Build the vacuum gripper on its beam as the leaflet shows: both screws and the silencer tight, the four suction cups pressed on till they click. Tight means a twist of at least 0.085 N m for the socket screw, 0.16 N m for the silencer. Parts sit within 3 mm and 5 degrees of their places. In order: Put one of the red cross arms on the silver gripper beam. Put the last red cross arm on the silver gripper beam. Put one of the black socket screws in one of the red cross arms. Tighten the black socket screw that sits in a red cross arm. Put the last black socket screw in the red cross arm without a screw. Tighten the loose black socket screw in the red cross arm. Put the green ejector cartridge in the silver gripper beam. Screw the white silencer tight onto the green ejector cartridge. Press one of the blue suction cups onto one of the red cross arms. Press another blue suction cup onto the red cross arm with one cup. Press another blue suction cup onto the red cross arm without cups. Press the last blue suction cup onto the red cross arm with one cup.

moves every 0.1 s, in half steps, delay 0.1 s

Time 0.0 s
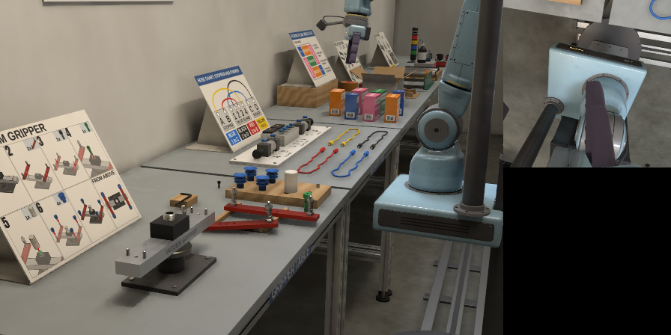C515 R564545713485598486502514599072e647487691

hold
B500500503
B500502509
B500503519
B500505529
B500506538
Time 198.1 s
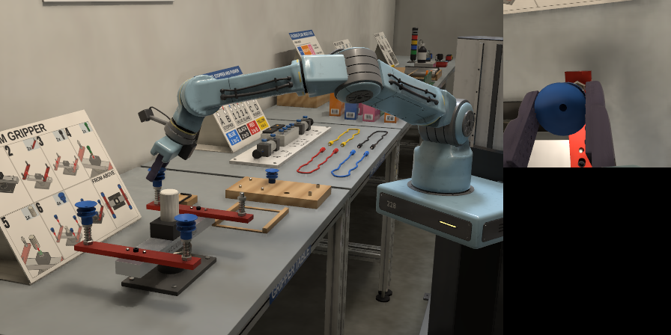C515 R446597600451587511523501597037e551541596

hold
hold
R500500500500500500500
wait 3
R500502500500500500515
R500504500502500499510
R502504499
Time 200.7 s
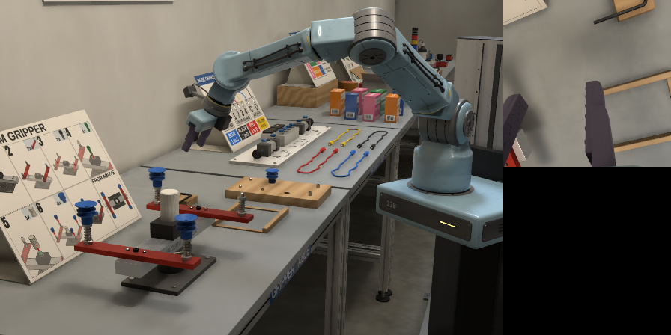C515 R469590645460589522550501586054e560520602

R567524603500524497500
R568524604502522499500
R568524604502522499500
R567524603502522499500
R568526601502522499500
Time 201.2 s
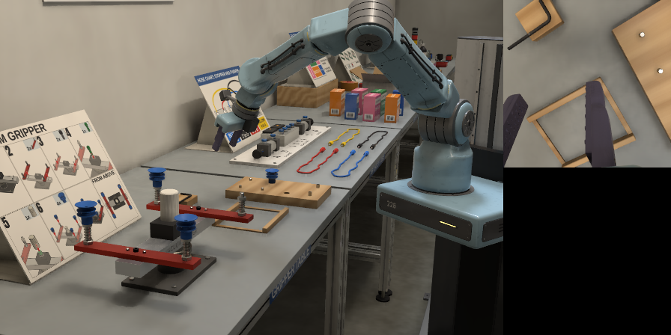C515 R485596671467590529566500575054e559515608

R572530596500524500500
R574534592501522502500
R578538591503522500500
R577540583503522500500
R573542575503520500500e474490562
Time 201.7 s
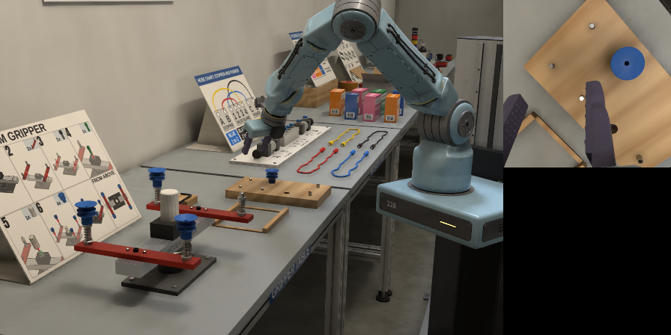C515 R508606699474589538582500558054e553509625

R562534559503516500500
R544524542503512500500
R523510520
R508504507
hold
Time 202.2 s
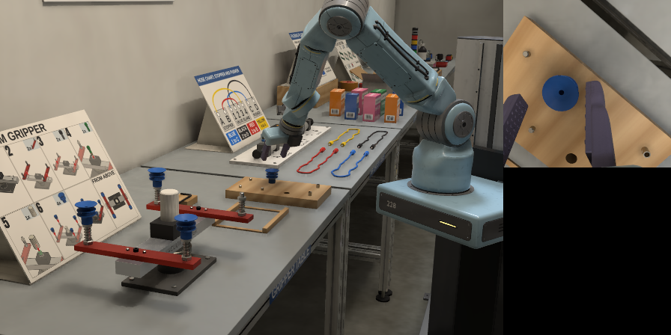C515 R518612708477588541587499550054e549509633

hold
R491520494497500500500
R483538490494500502500
R484538492
R492528496
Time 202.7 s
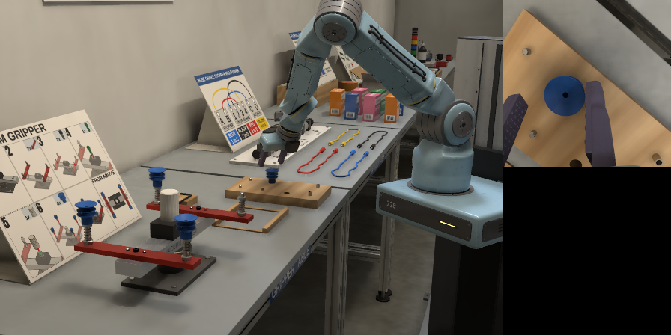C515 R515618707477589539587501550054e544514633

R496524498
R497524500
R499522498
R498522497500500500460
R496514498500500500460
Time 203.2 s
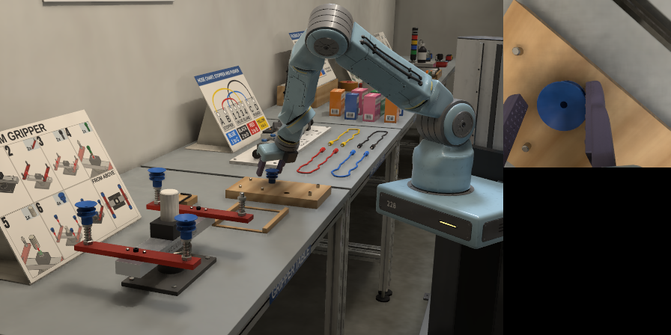C515 R515624707476589539587501550053e541520631

R496504498500500500460
R499500498500500500460
hold
hold
R500478500
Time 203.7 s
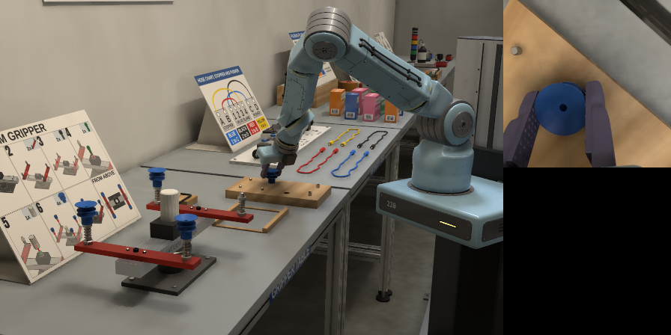C515 R514625706476589539587501550037e540522631

R500458500
R499452496e538444517
R495456486499496498500e537450510
R485458464500490500500e542456493
R476460441500484500500e547466470
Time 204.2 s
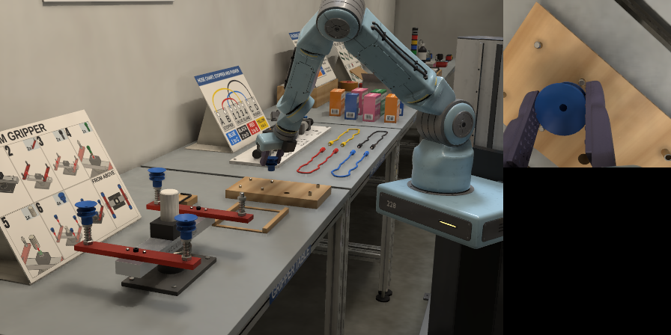C515 R513614704476589538586501552037e547510634

R465458414500478500500
R461458397500474500500
R462462389500472500500
R465466384500470500500
R471470382500470500500
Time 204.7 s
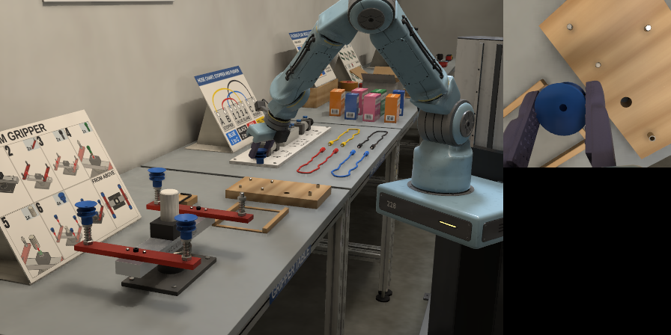C515 R504603678467589531571501570037e562505618

R476474378500470500500
R478476377500470500500
R479478376500470500500
R481478377498470501500
R479478376498470501500
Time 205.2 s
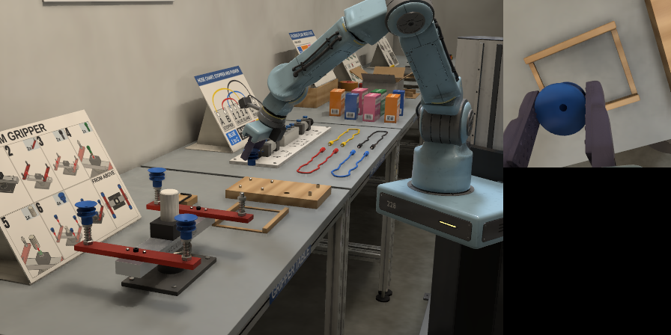C515 R497595640459589519546502589037e580506601

R482480376500470500500
R487484375500472500500
R494488372498470501500
R500492373498470501500
R505496376500470500500
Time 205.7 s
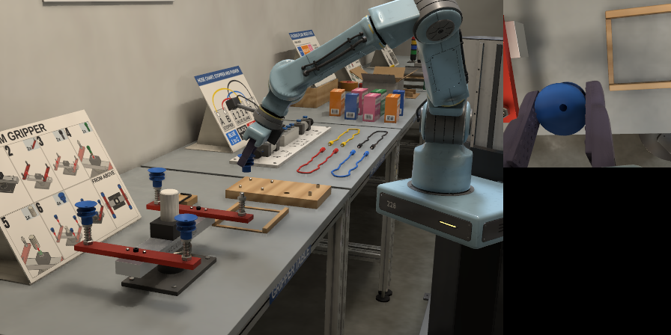C515 R494591606455589507519502598037e590509592

R508498384500472500500
R508498407500478500500
R507500435498486501500
R502500466498492501500
R500500490
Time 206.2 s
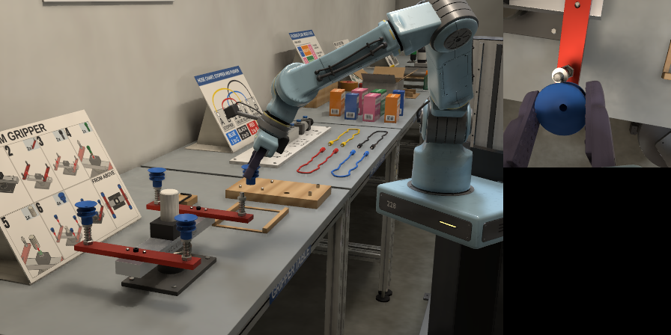C515 R496591584454589499502502600037e594512588

hold
hold
R484506492
R470512483
R475514486
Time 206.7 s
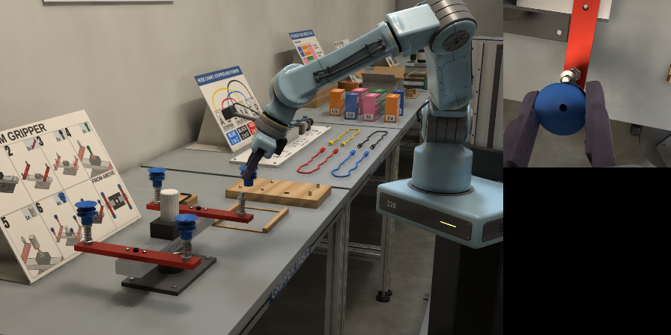C515 R493592582454589499501502600037e591515586

R492510496
R498504501
hold
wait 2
R500502500
hold
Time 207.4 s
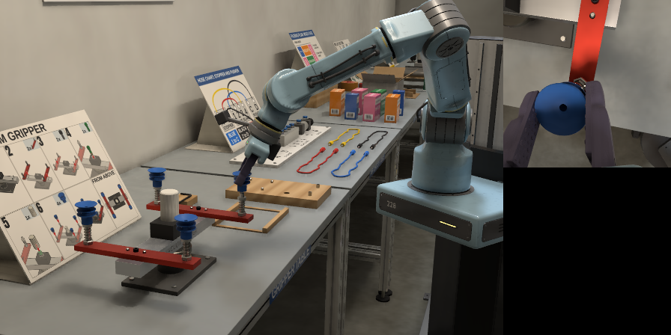C515 R492594581454589499501502600037e590516586

R500504500
R500508500
R500510500
R502510499
R502512499
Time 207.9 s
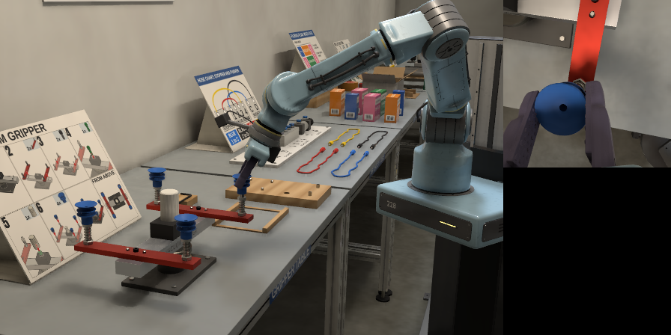C515 R492596581454589499501502600037e589517585

R500512500
R500508500
hold
R500504500
hold
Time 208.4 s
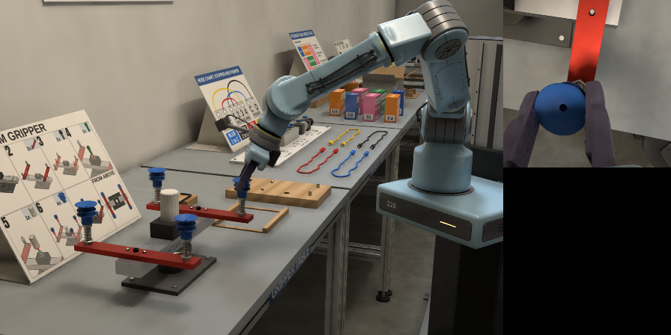C515 R492597581454589498501503600037e589517586

hold
R500500500500500500500
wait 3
R500502500500500500515
R500502500503500500511
R501504502
hold
hold
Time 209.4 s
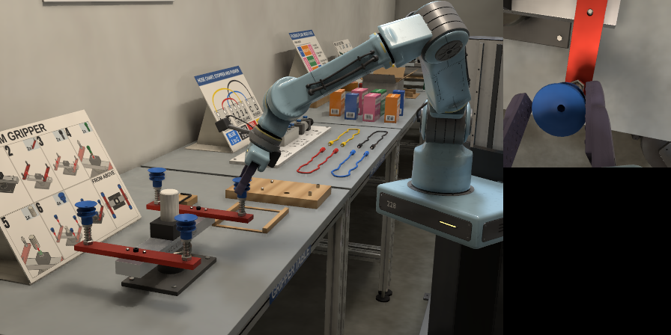C515 R492598582453588499501502600048e589518585

R498500501
hold
hold
hold
R507472502500500500512
R515444506500500500524
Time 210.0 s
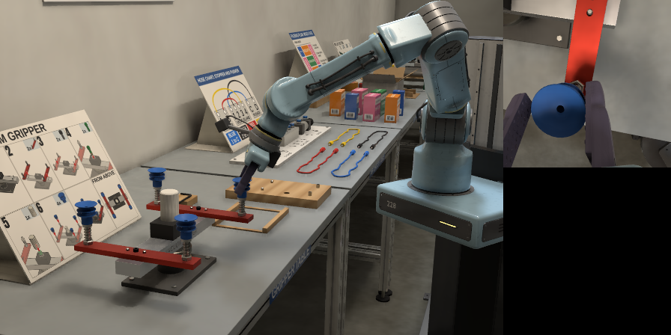C515 R492597582454589499501502600048e589518585

R524432512
R532432516
R549424528
R562420539
R555432536
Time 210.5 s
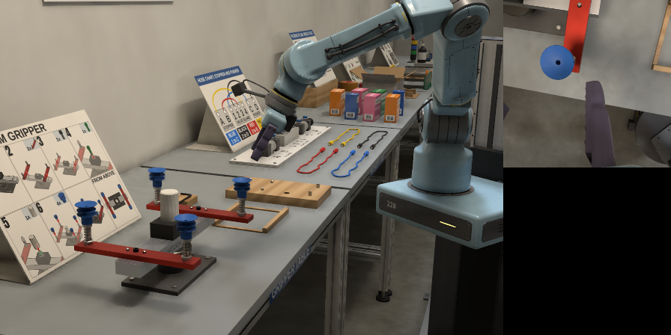C515 R503575588453588498501502600072e604503593

R540452527
R522476513
R508492504
hold
hold
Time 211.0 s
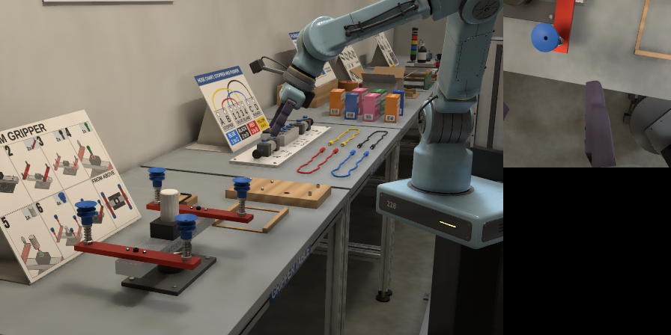C515 R509568592453588499501502600072e610499597

hold
hold
hold
hold
hold
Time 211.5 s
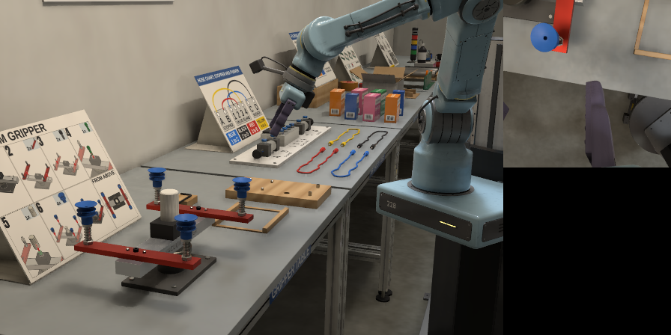C515 R509568592453588499501502600072e610499597

hold
hold
hold
hold
hold
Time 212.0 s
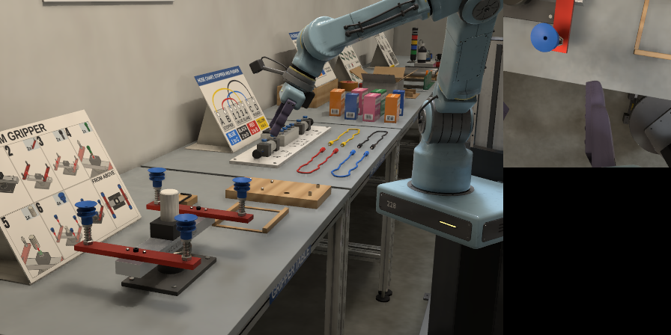C515 R509568592453588499501502600072e610499597

done
